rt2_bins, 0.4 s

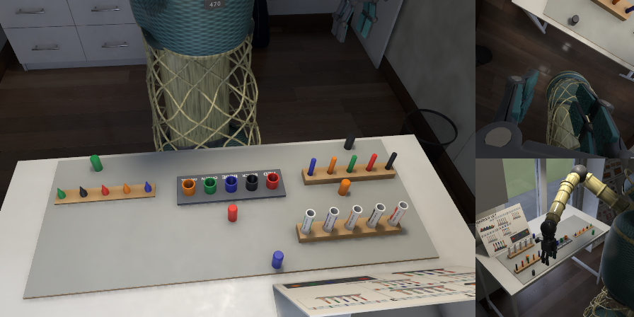R 437 294 278, 0 0 -100, -3 -100 0, 58. Camera 1170 -267 781, -61 22 -76, 32 95 2

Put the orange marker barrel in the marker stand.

0 194 102 106 127 128 121 166
